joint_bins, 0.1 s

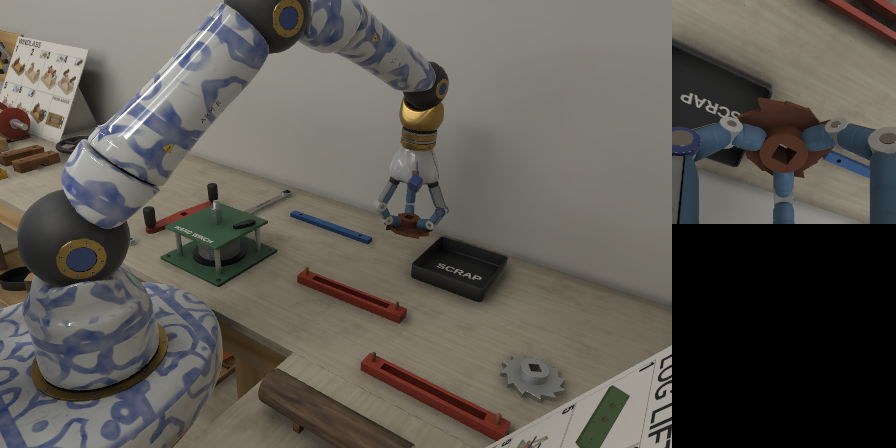R joints 14 40 10 79 -7 63 -100, 599 -67 98, -1 1 -100, -12 99 1, 32, tips 0 -25 132, 21 12 132, -19 11 132. Torso joints 534. Base. Camera -86 -556 517, 63 63 -46, 71 -70 3

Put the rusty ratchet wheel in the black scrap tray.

131 141 127 106 127 137 122 30 128 128 128 128 128 128 128 128 128 128 128 128 128
